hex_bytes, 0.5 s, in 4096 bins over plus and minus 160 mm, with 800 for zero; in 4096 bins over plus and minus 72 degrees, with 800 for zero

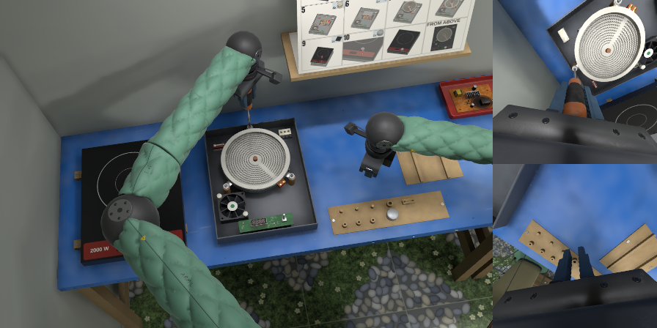R 277 1297 648, 0 100 0, 45 0 89, 14. L -53 1213 834, 0 100 -1, -58 -1 -81, 29. Base. Camera 1415, -4 89 46, 100 5 0

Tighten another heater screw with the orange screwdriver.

805803804800800800DF78017FF7927FE80772FFFF800800800
